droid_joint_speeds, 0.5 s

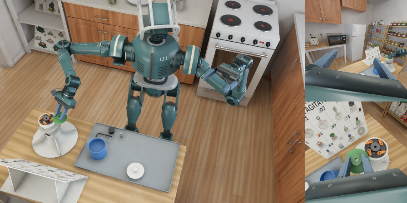R joints 71 84 -71 120 -128 74 67, 474 -439 251, 57 -29 -77, -44 -90 1, 31. L joints 39 56 33 121 -80 82 -6, 376 329 578, 78 -62 -7, -62 -76 -17, 110. Torso joints 398. Base. Camera 1240 172 1394, -65 -9 -76, -18 98 4

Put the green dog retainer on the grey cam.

[-0.02, 0.08, 0.01, -0.09, 0.06, -0.12, -0.13, 0.80, 0.00, 0.00, 0.00, 0.00, 0.00, 0.00, 0.00, 0.00, 0.000, 0.000, 0.000, 0.000]
